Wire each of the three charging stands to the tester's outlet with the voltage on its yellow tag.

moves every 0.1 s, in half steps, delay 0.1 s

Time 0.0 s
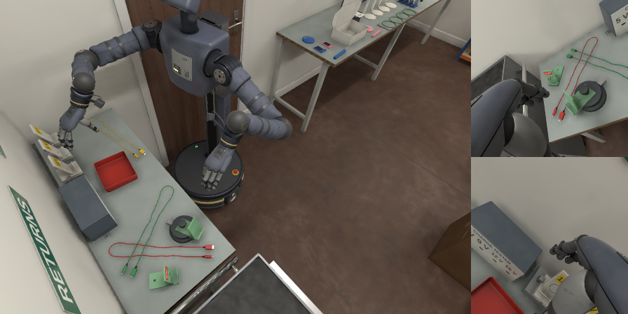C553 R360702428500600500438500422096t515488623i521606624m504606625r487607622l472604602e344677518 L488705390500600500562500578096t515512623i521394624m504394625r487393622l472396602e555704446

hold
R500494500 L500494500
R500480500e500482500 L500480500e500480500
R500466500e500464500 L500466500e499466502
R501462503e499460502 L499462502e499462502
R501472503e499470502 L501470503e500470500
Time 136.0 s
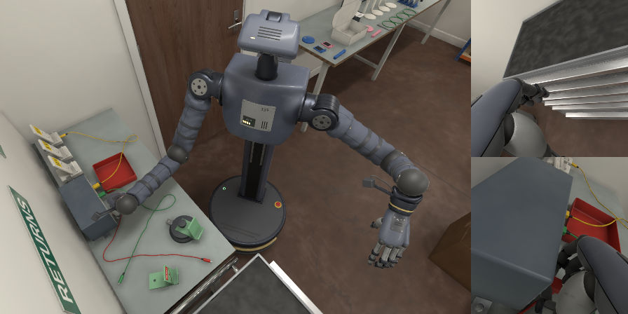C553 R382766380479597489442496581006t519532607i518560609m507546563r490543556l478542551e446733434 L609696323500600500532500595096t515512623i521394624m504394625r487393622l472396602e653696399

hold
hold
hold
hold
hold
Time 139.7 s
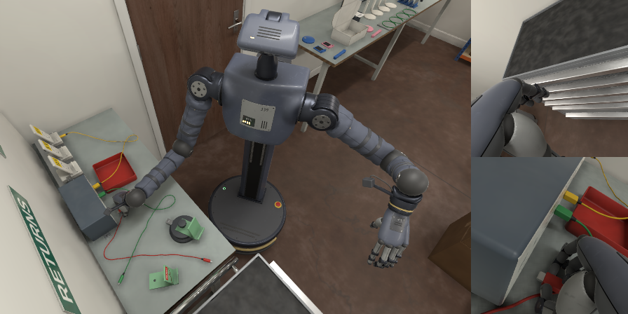C553 R384777387482597483432500573006t520532607i519560609m507546562r490544555l478542550e449739447 L609696323500600500532500595096t515512623i521394624m504394625r487393622l472396602e653696399

Rt500517491i503482489
Rt500519489i500480487
Rt501521488i503478485l501500500
Rt501524485i505476483
hold
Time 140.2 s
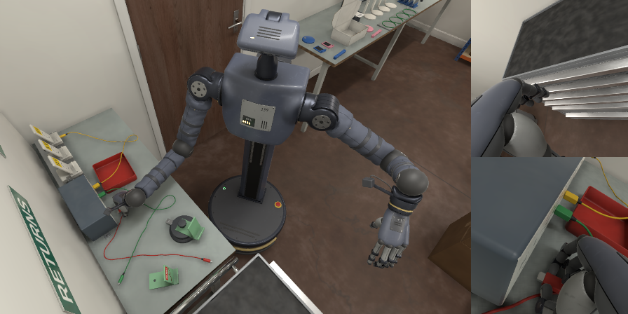C553 R384777387482597483432500573006t519532607i518560609m507546563r490544556l478542551e449739447 L609696323500600500532500595096t515512623i521394624m504394625r487393622l472396602e653696399

R497500505t501523486i505477484
R489490510
R482488517
R476494523t501519489i504481488r500500499
R479504522t500514492i503485491m500500498l500500499
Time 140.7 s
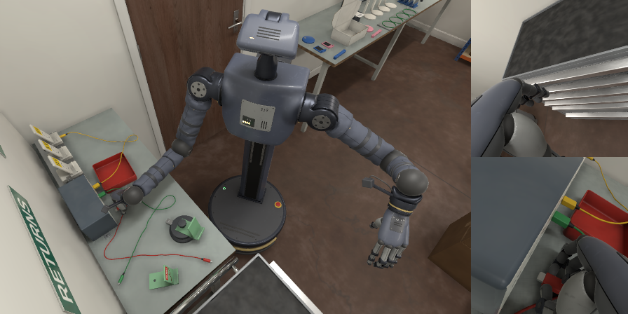C553 R380776391483597484432500573006t519532607i518560609m507546563r490544556l478542551e448739449 L609696323500600500532500595096t515512623i521394624m504394625r487393622l472396602e653696399

R487512513t499511494i502488493m500500499
R494514506
hold
Rt501512494i503487493m500500501l500500501
Rt501515492i503485491
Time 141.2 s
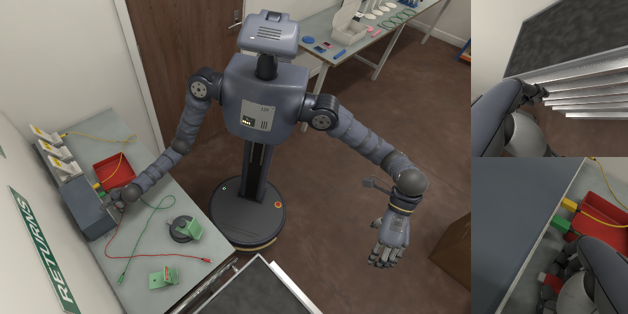C553 R378778392482597483432500573006t518532607i518560609m507546562r490544555l478542550e447739450 L609696323500600500532500595096t515512623i521394624m504394625r487393622l472396602e653696399

Rt501517491i503483490r499500501
Rt501519489i502481488
Rt502520488i501480487
Rt502522487i502478485
Rt503523486i504477484
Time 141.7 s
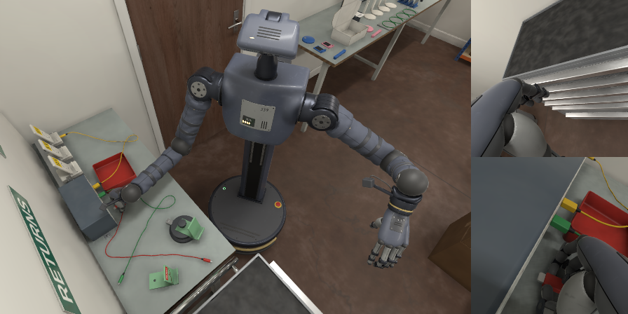C553 R378778392482597483432500573006t518532607i519560609m507546562r489544556l478542551e447739450 L609696323500600500532500595096t515512623i521394624m504394625r487393622l472396602e653696399

hold
Ri505478485
Ri504478485
hold
hold
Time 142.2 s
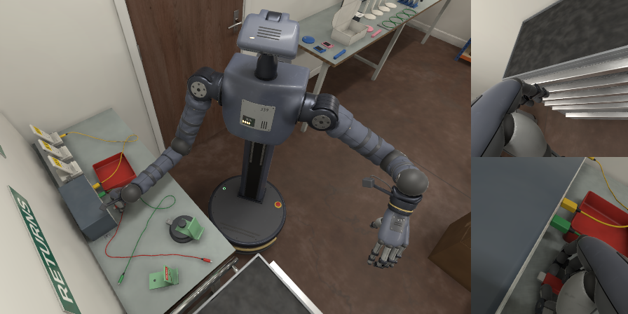C553 R378778392482597483432500573006t519531607i518559609m507546562r489544556l478542551e447739450 L609696323500600500532500595096t515512623i521394624m504394625r487393622l472396602e653696399

hold
Rt501522487i504479486
hold
Rt501517490i503484490
Rt500506497i501494497
Rt500499500i500501500
Rt500498500i500502500
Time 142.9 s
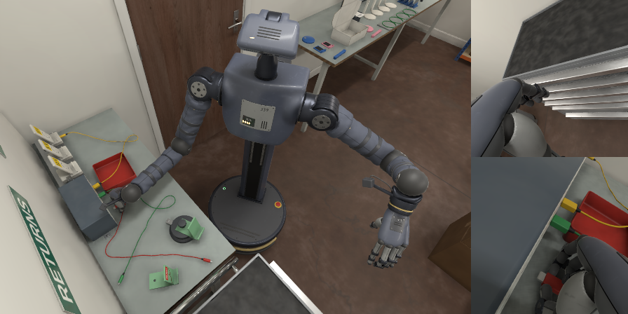C553 R378778392482597483432500573006t519531607i518560609m507546562r489544556l478542551e447739450 L609696323500600500532500595096t515512623i521394624m504394625r487393622l472396602e653696399

Rt500496500i500503500
Rt500495500i500504500
Rt498493500i499509500m500499505r500498503l501498502
Ri499509500m500499506r500499503l501497504
R500502500t497495499i499507499m500500506r500499505l501499504
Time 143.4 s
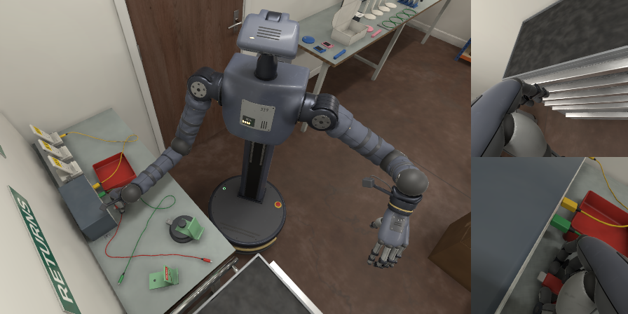C553 R378778392482597483432500573017t518524607i518568608m507545566r490542558l478540553e447739450 L609696323500600500532500595096t515512623i521394624m504394625r487393622l472396602e653696399

Ri499504499m499500506r500499503l500499503
Rt499502499i500498499m499499506r501498506l501499505
Rt500508499i501492498m500499502r500499503l501499503
Rt501513497i502487496m500499498r500500499l501501500
Rt502517495i503485494l501501497
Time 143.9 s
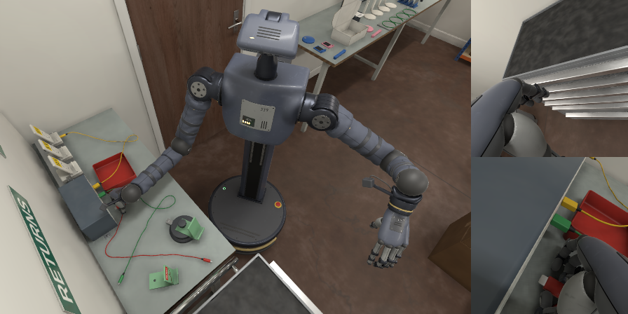C553 R379778392483597483432500573014t517526605i518566606m506544572r490541564l479539558e447739450 L609696323500600500532500595096t515512623i521394624m504394625r487393622l472396602e653696399

Ri502489495m500500497
Rt499495502i498507503m500500502r500500502l500500502
Rt499493502i497508504m500500505r500500502
R506498506500498500500t499492502i497509504m500500502r500500502
R512496510500496500500t500494502i499503501m500500502r500500502l500500502
